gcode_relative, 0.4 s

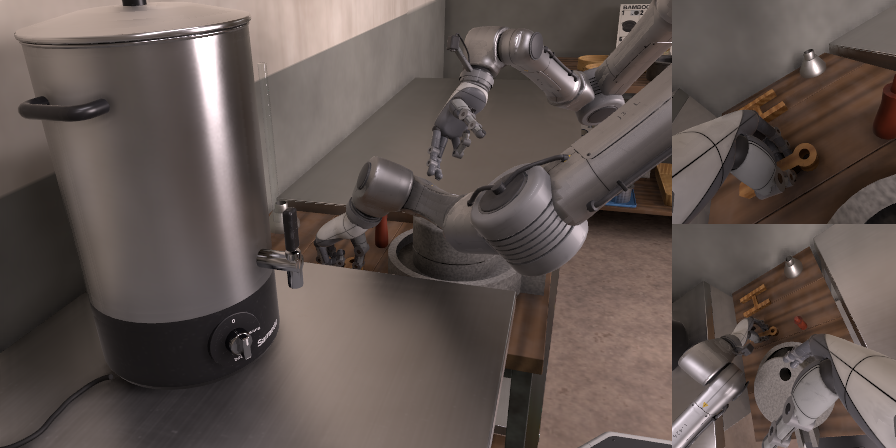R 490 -90 1013, -19 88 -44, 62 -24 -75, 104, tips 9 -10 133, 25 113 135, 7 113 136, -11 43 72. L 678 15 799, -9 -15 -98, -99 11 8, 14, tips 16 -35 133, 26 -65 135, 8 -65 135, -11 -43 68. Base. Camera 392 978 1366, 27 -86 -42, -96 -28 -5

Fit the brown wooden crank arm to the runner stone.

T1 G91 G1 X0.0 Y0.0 Z0.0 A0.0 B0.0 C0.0 S103.3
T2 G91 G1 X-0.5 Y0.0 Z15.8 A0.0 B0.0 C-0.8 S0.0
T2 M100 (ring) 0.0 -1.0 -3.9
